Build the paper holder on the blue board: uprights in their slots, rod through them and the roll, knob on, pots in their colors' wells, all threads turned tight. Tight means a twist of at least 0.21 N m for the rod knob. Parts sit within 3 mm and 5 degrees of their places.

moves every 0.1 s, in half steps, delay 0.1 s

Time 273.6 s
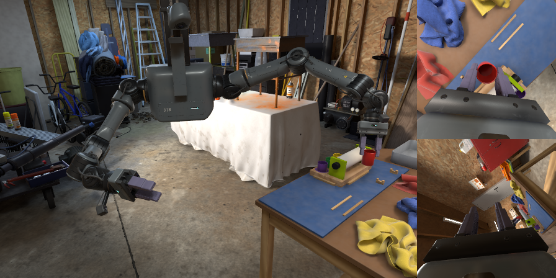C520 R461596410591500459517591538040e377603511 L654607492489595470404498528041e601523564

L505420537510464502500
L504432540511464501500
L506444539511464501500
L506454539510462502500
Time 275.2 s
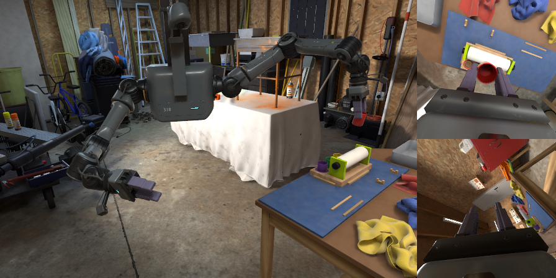C520 R461596410591500459517591538040e377603511 L659583527516598489435502424041e597510589

L506526539502462496500e500504528
L506530539499464496500e505512532
L506538539498464494500
L507542541499462493500
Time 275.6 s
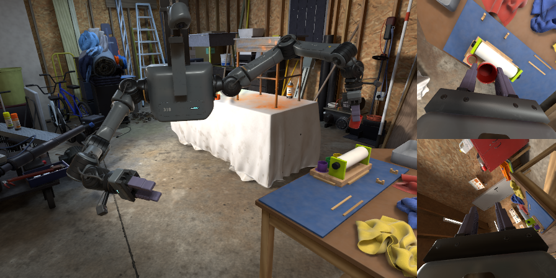C520 R461596410591500459517591538040e377603511 L661590536522597494460504409041e598512596

L506550539499464493500
L506556539496464493500
L504564540496464493500
L506574539496464493500
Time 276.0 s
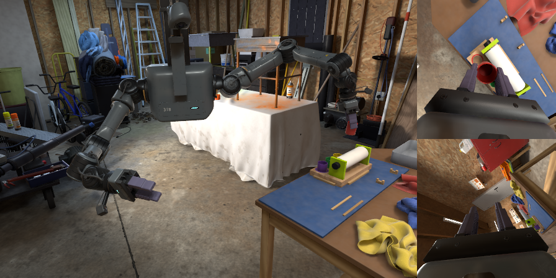C520 R461596410591500459517591538040e377603511 L662603545528596500487503401041e600518602

L505586535496466493500
L504588530495472491500
L503574523496480493500
L503550516497486497500
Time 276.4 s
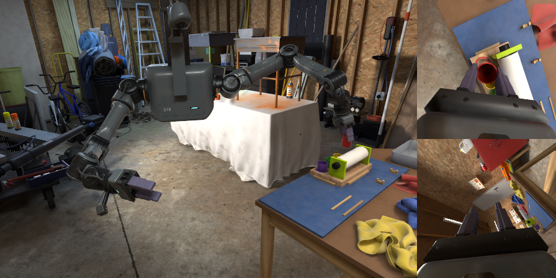C520 R461596410591500459517591538040e377603511 L663621551533594504509501400041e602524604

L501526507
hold
hold
hold
hold
